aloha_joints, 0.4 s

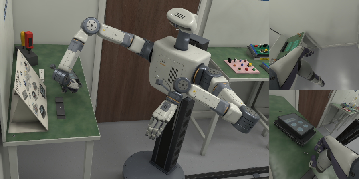R joints -62 138 13 86 -56 81 23, 411 -494 22, -3 -31 -95, -100 8 0, 9, tips 17 30 106, 18 64 108, 7 44 74, -10 40 66, -22 39 60. L joints 90 57 -69 120 67 -90 59, 524 217 246, 0 0 -100, -100 0 0, 96, tips 15 12 123, 21 -106 124, 4 -106 125, -13 -107 122, -28 -104 102. Torso joints 683. Base. Camera 1523 749 1130, -70 -48 -53, -63 76 14
[1.563, 0.989, -1.206, 2.092, 1.176, -1.572, 1.038, 1.00, 0.015, 0.012, 0.123, 0.021, -0.106, 0.124, 0.004, -0.106, 0.125, -0.013, -0.107, 0.122, -0.028, -0.104, 0.102, -1.077, 2.410, 0.219, 1.494, -0.972, 1.411, 0.406, 0.09, 0.017, 0.030, 0.106, 0.018, 0.064, 0.108, 0.007, 0.044, 0.074, -0.010, 0.040, 0.066, -0.022, 0.039, 0.060, 0.683, 0.000, 0.000, 0.000]

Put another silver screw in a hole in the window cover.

[1.563, 0.987, -1.206, 2.091, 1.175, -1.573, 1.039, 1.00, 0.015, 0.012, 0.123, 0.021, -0.106, 0.124, 0.004, -0.106, 0.125, -0.013, -0.107, 0.122, -0.028, -0.104, 0.102, -1.114, 2.392, 0.218, 1.437, -0.959, 1.410, 0.381, 0.09, 0.017, 0.030, 0.106, 0.018, 0.064, 0.108, 0.007, 0.044, 0.074, -0.010, 0.040, 0.066, -0.022, 0.039, 0.059, 0.683, 0.000, 0.000, 0.000]
